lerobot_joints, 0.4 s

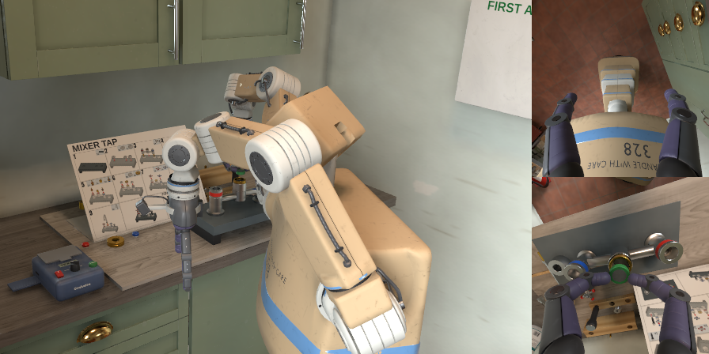R joints 15 138 -72 76 -50 56 50, 30 -732 195, 1 0 -100, 98 18 1, 22, tips 0 -21 130, 0 18 131. L joints 155 -15 -112 83 -49 65 -70, 283 -31 273, 0 0 -100, 0 -100 0, 126, tips 0 75 146, 0 -74 147. Torso joints 518. Base. Camera 399 1025 864, -23 -91 -35, -97 23 6
{"right_j1.pos": 15.1, "right_j2.pos": 138.2, "right_j3.pos": -71.7, "right_j4.pos": 76.2, "right_j5.pos": -50.1, "right_j6.pos": 56.0, "right_j7.pos": 49.5, "right_grip.pos": 18, "right_thumb_x.pos": 0.0, "right_thumb_y.pos": -21.2, "right_thumb_z.pos": 130.3, "right_index_x.pos": 0.0, "right_index_y.pos": 17.8, "right_index_z.pos": 130.7, "left_j1.pos": 155.2, "left_j2.pos": -14.6, "left_j3.pos": -112.3, "left_j4.pos": 83.2, "left_j5.pos": -49.4, "left_j6.pos": 65.5, "left_j7.pos": -69.5, "left_grip.pos": 100, "left_thumb_x.pos": 0.0, "left_thumb_y.pos": 74.6, "left_thumb_z.pos": 146.0, "left_index_x.pos": 0.0, "left_index_y.pos": -74.1, "left_index_z.pos": 146.5, "t1.pos": 517.5, "forward.pos": 0.0, "left.pos": 0.0, "turn_left.pos": 0.0}

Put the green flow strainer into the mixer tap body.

{"right_j1.pos": 15.5, "right_j2.pos": 137.5, "right_j3.pos": -71.7, "right_j4.pos": 76.4, "right_j5.pos": -50.0, "right_j6.pos": 55.1, "right_j7.pos": 49.8, "right_grip.pos": 6, "right_thumb_x.pos": 0.0, "right_thumb_y.pos": -16.2, "right_thumb_z.pos": 128.1, "right_index_x.pos": 0.0, "right_index_y.pos": 10.1, "right_index_z.pos": 127.3, "left_j1.pos": 155.2, "left_j2.pos": -14.6, "left_j3.pos": -112.3, "left_j4.pos": 83.2, "left_j5.pos": -49.4, "left_j6.pos": 65.5, "left_j7.pos": -69.5, "left_grip.pos": 100, "left_thumb_x.pos": 0.0, "left_thumb_y.pos": 74.6, "left_thumb_z.pos": 146.0, "left_index_x.pos": 0.0, "left_index_y.pos": -74.1, "left_index_z.pos": 146.5, "t1.pos": 517.5, "forward.pos": -0.1, "left.pos": 0.0, "turn_left.pos": 0.0}
